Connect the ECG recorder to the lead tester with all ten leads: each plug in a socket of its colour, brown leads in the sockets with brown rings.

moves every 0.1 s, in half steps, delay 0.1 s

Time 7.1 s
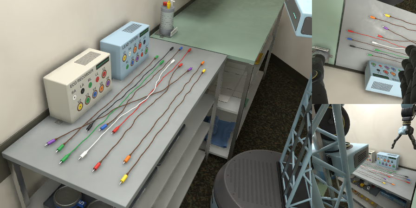C535 R553603642500600501479501402152t500408676i530590678m500590678r470590678e618450599

hold
Ri500503499r500503499
Ri500513494r500513494
Ri500520490r500520490
Ri500528483r500528483
Ri500522485r500522485
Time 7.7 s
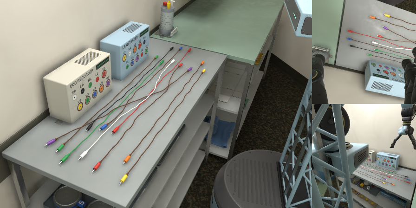C535 R553603642500600501479501402152t500408676i530610668m500590678r470610668e618450599

Ri500512491r500512491
Ri500506495r500506495
Ri500503497r500503497
hold
R506500501500506502500t500504500m500497500
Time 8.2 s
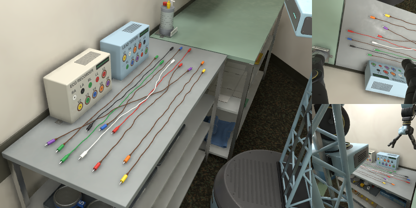C535 R553603642500600501479501402152t500407676i530623659m500590678r470623659e618450599

R514500502501514504500t500507500m500493500
R523500505503526508500t500510500m500490500
R529498506505534511500t500510499m500490499
R535498508506544515500t500510499m500490499
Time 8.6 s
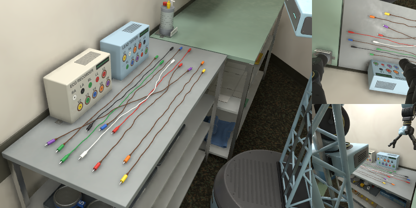C535 R556603643496600502467501406142t500416676i530621660m500581679r470621660e621447597

R541500509508550517500t500508500m500490500
R546500510510556517500t500507500m500490500
R544500511514556516500t500506500m500489500
R541498509516554514500t500507500m500489500
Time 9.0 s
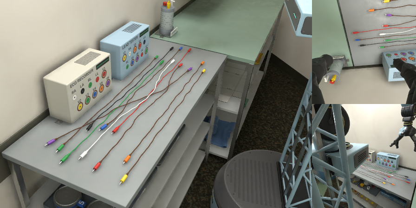C535 R564603645487598512435500424119t500426676i530621660m500568678r470621660e625443590

R539498509516550512500t500507500m500488500
R537500509513544508500t500508499m500488500e480490452
R531500508513538506500t500508500m500488500e474494457
R523500505510528503500t500509499m500489497
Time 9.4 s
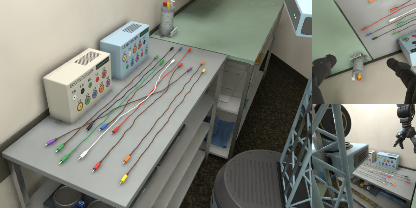C535 R572603647485595526413500450097t500434676i530621660m500554678r470621660e621440580

R516500502506518501500t500509500m500489492
R510500503504510499500t500509500m500489487
Rt500510500m500490485
Rt500510500m500490490
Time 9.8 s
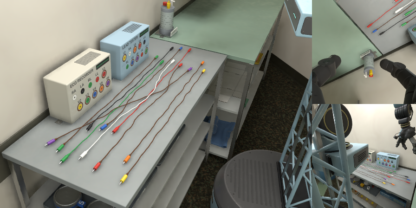C535 R575603648486594531408500461075t500442676i530621660m500540670r470621660e619440577

Rt500510495m500490495
Rt500510490m500490499
Rt500511486m500489500 B500500503
Rt500510486m500495500 B500500510
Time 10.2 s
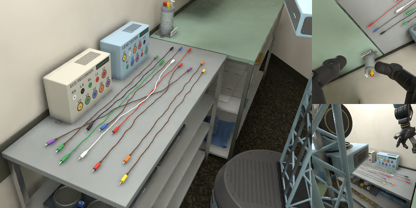C535 R575603648487594532408500461050t500454672i530621660m500528660r470621660e618440576

Rt500510491m500495500 B500500521
R498500498t500508496m500496500 B500500533
R498500496t500507499 B500500545
Rt500506500 B500500555
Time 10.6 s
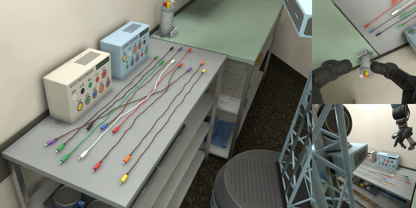C535 R568603641485594531411500455029t500468658i530621660m500520660r470621660e615440571

Rt500506501 B500500563
Rt500506500 B500500569
R500500498t500505500 B500500574
Rt500505500 B500500577
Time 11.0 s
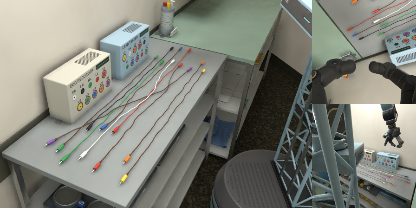C535 R553603623480594528419500442022t500474658i530621660m500519660r470621660e611440562

Rt500501499m500497498 B500500579
Rt500505497i500501499m500489495r500501499 B500500579
Rt500502500i500504497m500501500r500504497 B500500576
Ri500505496m500503502r500505496 B500500572
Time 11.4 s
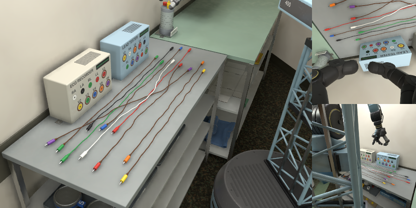C535 R538603593475594523434500425014t500478657i530621661m500515658r470621661e608440547

Ri500504496r500504496 B500500566
B500500559
Ri500501499m500501500r500501499 B500500550
R500500502i500504496r500504496 B500500540
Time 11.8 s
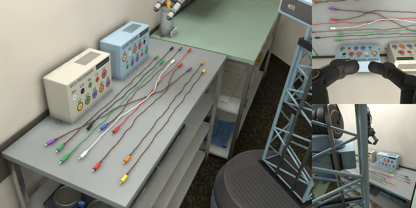C535 R531603566471594518449500414016t500479658i530622659m500518660r470622659e608440534

B500500529
R501500504i500504497r500504497 B500500517
B503500506
Ri500502498r500502498 B513500500
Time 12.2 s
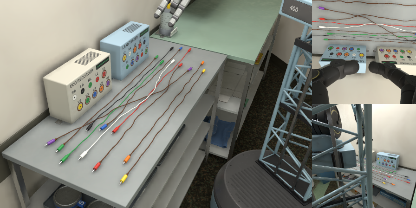C535 R529603553469594515457501410016t500479658i530623659m500519660r470623659e608440528

R498500500 B529500499
B544500499
R494502497500502500500 B552500499
B551500499
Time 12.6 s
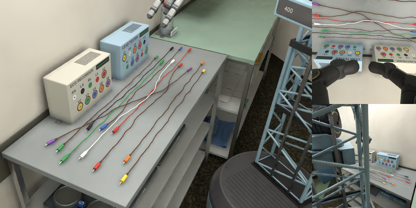C535 R520603549469594515457500410016t500479658i530625656m500519660r470625656e600440523

R502500502500500500500 B541500500
B526500500
R504498501
hold
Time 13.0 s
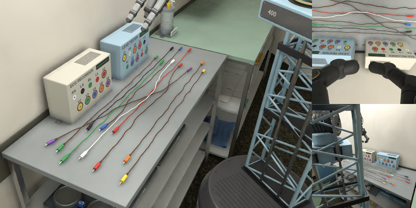C535 R504604540469594515457500410016t500479658i530625656m500519660r470625656e584440515

hold
hold
hold
R500516516
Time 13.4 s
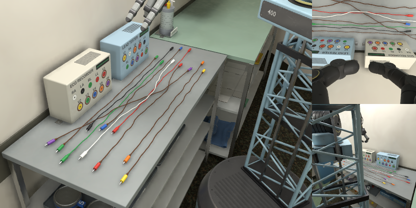C535 R505603540469594515457500410016t500479658i530625656m500519660r470625656e585440515

R500530532498498500500
R498548547496496501500
R495556555496496501500
R497560559496496501500
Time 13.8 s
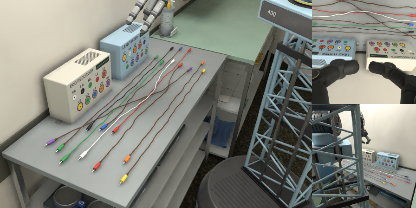C535 R504609545469594514458499409016t500479658i530625656m500519660r470625656e579443520

R497562557496496501500
R498564561496496502500
R497570569494496503500
R498580577494496503500e449560603
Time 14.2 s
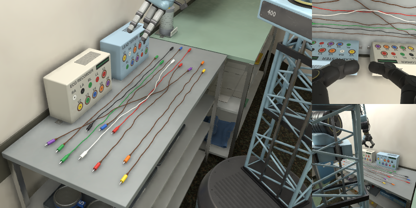C535 R504621557468594511461497408016t500479658i530625656m500519660r470625656e569451535

R497590585492494501500e450572613
R495596589492492501500e459580622
R495596591494492501500e472586633
R498596595494494503500e485590637
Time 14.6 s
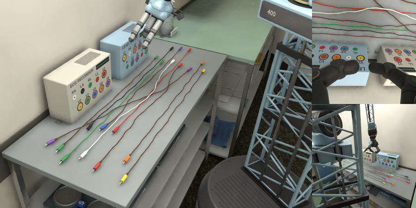C535 R503639573468594505464493407016t500479658i530625656m500519660r470625656e559464557

R495592591494494503500e499592635
R497592589494494503500e513596633
R495588587494494501500e527598632
R497584585494496501500
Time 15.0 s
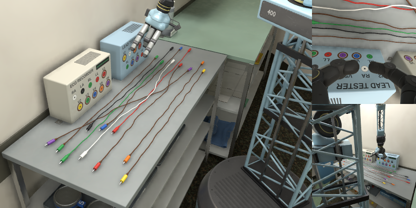C535 R502661594467594499469488405016t500479658i530625656m500519660r470625657e560488592

R496576577494496503500
R498566565496496502500
R498550549
R496534531
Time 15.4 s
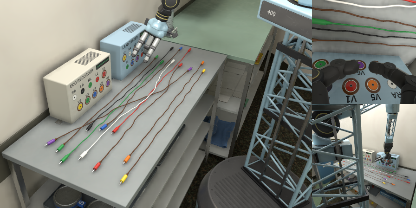C535 R501676609467594495473485405016t500479658i530625656m500519660r470625657e569506612

R498520516
R499510506
R500502502500500500500
hold
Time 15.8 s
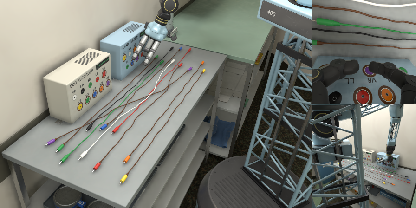C535 R501680613467594495473485405016t500479658i530625656m500519660r470625657e570510615

hold
R505516505
R510534513
R514550516
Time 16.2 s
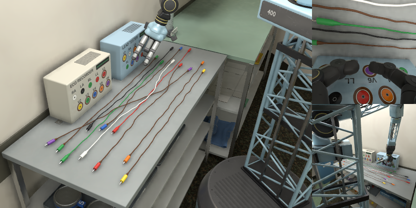C535 R501680613467594495473485405016t500479658i530625656m500519660r470625657e570510615

R514550514498500502500
R509544511
R505536507
R502526502
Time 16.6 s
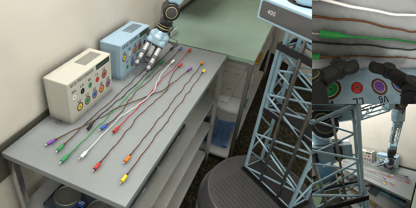C535 R503690616466594494473484405016t500479658i530625656m500519660r470625657e571519619

R500516500
R502506504
R505504509
R508504517
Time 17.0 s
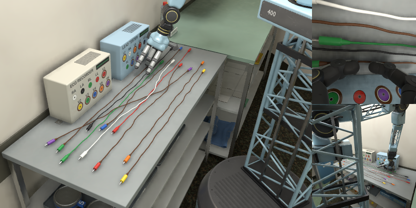C535 R504694617466594494473484405015t500480657i530625656m500519660r470625657e570522620

R513502527
R519502536t500497501
R522502544t500497502
R522502550500500500500
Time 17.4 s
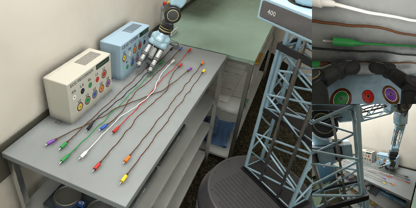C535 R506694621466594494473484405014t500481657i530625656m500519660r470625657e576524623

R522502550t500496502
R522502546t500496502
R519502540
R516502532
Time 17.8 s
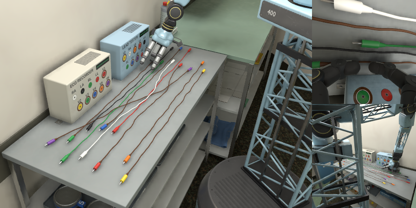C535 R510694630466594494473485405015t500481657i530625656m500519660r470625657e588528631

R511502523t500496503
R508502513
hold
R502502502
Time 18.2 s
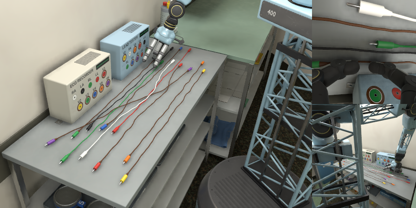C535 R512694635466594494473485405016t500480657i530625656m500519660r470625657e595531634

hold
R500500502
R500486502t500496502
R502468498
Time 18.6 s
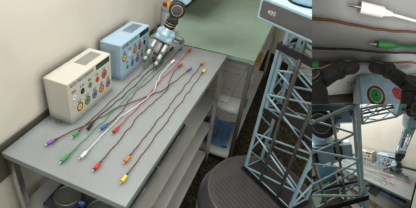C535 R512694635466594494473485405016t500479658i530625656m500519660r470625657e595531635

R500450482t500499501
R499442460t500502499
R494448436
R493462416
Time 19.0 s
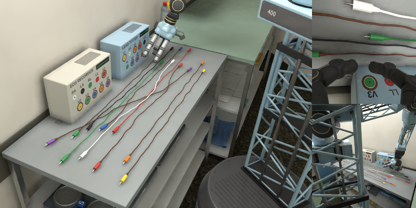C535 R512684631466594494473485405018t500477659i530625656m500519660r470625657e591517629

R494476408
R497484410t500501499
R498492420e418462428
R497496432e436476442
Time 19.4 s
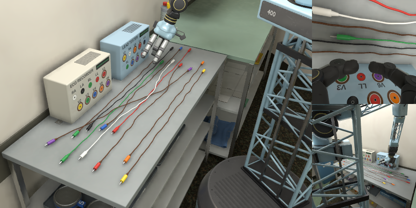C535 R511679613466594494473484405017t500479658i530625656m500519660r470625657e571505613

R500500452e452486456
R500504468
R500504482
R499502494
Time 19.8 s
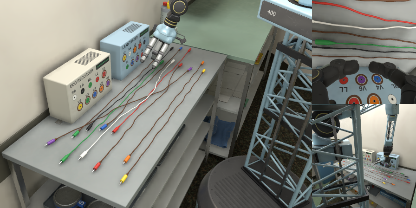C535 R510679604466594494473484405016t500479658i530625656m500519660r470625657e563503606

hold
hold
R500518498
R500538498
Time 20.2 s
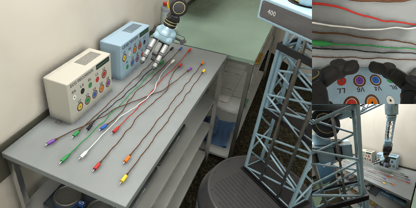C535 R510679603466594494473484405016t500479658i530625656m500519660r470625657e563503606

R500552498
R500550500
R502544500
R500536500
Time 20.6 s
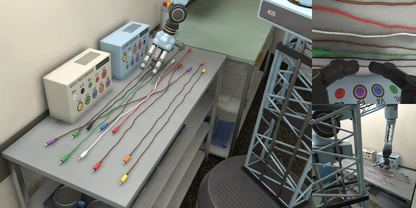C535 R510688603466594494473484405016t500479658i530625657m500519660r470625657e559511606

R500526500
R500516500
R503506506
R505502511
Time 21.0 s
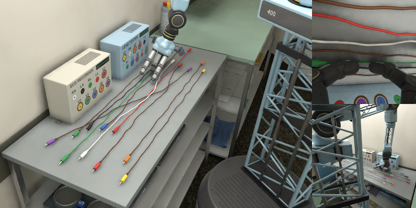C535 R510694603466594494473484405016t500479657i530625656m500519660r470625657e556516606

R511502523
R514502532t500499502
R519500542t500498502
R522500550
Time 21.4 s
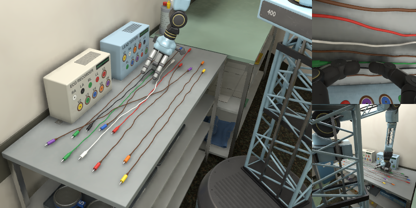C535 R512694607466594494473485405014t500481657i530625656m500519660r470625657e559517609

R525500555t500497502
R526502559
R528502561t500497502
R528502559t500496502
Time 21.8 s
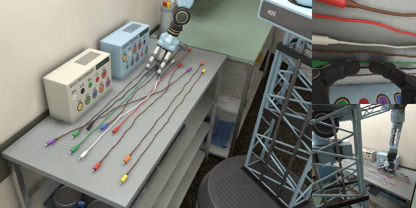C535 R517694619466594494473485405015t500481657i530625657m500519660r470625657e575519622

R525500555
R522500548
R517500538
R511502527
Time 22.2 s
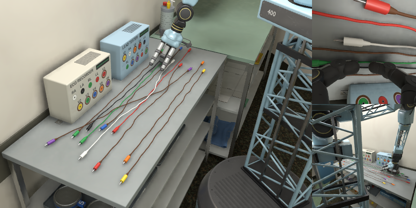C535 R522694629466594494473485405016t500479658i530625656m500519660r470625657e590523631

R506502515t500497502
hold
hold
hold
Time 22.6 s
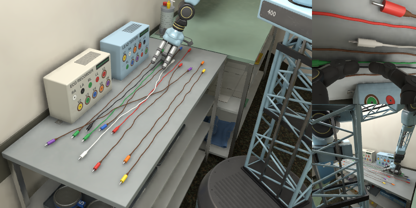C535 R523694632466594494473485405016t500479658i530625656m500519660r470625657e593524632

hold
R502482500
R501460496
R501442476
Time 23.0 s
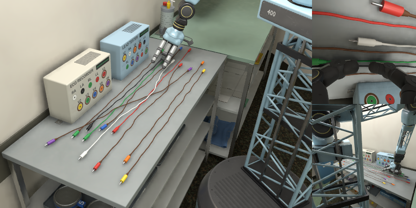C535 R523690631466594494473485405018t500477659i530625657m500519660r470625657e594521632

R502440451t500501499
R499452430t500502499
R500468417e421440435
R502480417t500502499e423456437
